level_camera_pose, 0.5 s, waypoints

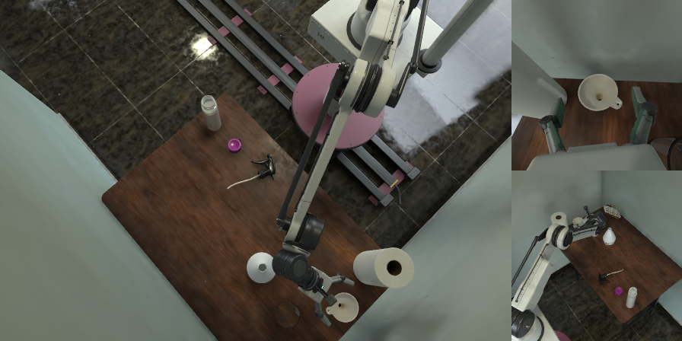R 263 1195 -106, 65 62 -44, -56 0 -83, 117. Camera 1287, 1 97 25, 100 -1 0
R566799223565562456444500417117

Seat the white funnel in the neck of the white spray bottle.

R573806219565562456444499417101
